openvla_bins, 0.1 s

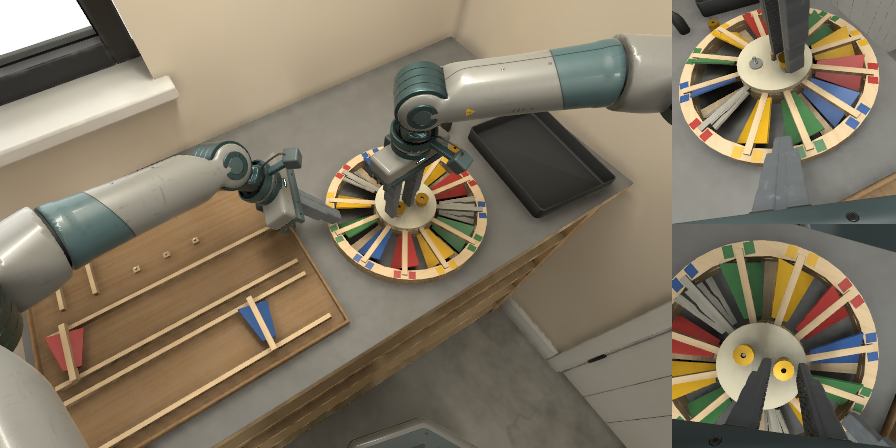R 121 -37 740, 3 51 86, -81 52 -28, 32. L -7 -16 760, 63 27 73, 23 83 -50, 0. Base. Camera 1549, -3 -51 -86

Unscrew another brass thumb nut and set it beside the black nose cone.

128 129 129 128 132 135 64 128 128 128 128 128 128 0 128 128 128
